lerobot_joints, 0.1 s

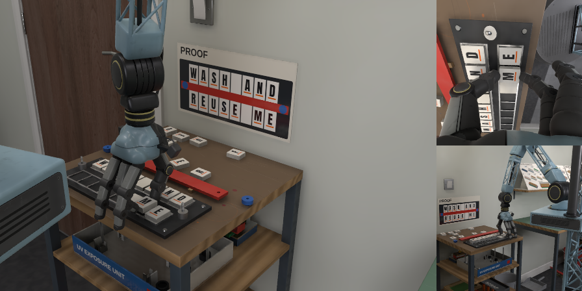R joints 23 38 21 137 -62 15 -108, 487 -32 43, 0 -1 -100, -96 29 0, 38, tips 0 -31 175, 30 94 176, 0 30 178, -30 95 177. Torso joints 553. Base. Camera -215 -483 524, 85 34 -40, 38 -92 2
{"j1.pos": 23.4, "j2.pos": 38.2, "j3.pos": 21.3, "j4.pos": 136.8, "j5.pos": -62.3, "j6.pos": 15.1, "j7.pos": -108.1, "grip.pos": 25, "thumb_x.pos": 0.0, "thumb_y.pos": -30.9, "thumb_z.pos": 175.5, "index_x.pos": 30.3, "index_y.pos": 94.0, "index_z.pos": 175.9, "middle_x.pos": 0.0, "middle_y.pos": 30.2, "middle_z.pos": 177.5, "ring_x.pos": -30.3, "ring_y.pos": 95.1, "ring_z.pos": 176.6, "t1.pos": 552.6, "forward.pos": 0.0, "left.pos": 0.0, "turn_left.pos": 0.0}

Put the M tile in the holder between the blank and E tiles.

{"j1.pos": 21.7, "j2.pos": 38.8, "j3.pos": 19.4, "j4.pos": 136.7, "j5.pos": -63.8, "j6.pos": 13.8, "j7.pos": -106.3, "grip.pos": 15, "thumb_x.pos": 0.0, "thumb_y.pos": -16.9, "thumb_z.pos": 171.6, "index_x.pos": 30.3, "index_y.pos": 94.0, "index_z.pos": 175.8, "middle_x.pos": 0.0, "middle_y.pos": 8.9, "middle_z.pos": 171.3, "ring_x.pos": -30.3, "ring_y.pos": 95.0, "ring_z.pos": 176.7, "t1.pos": 552.7, "forward.pos": 0.0, "left.pos": 0.0, "turn_left.pos": 0.0}
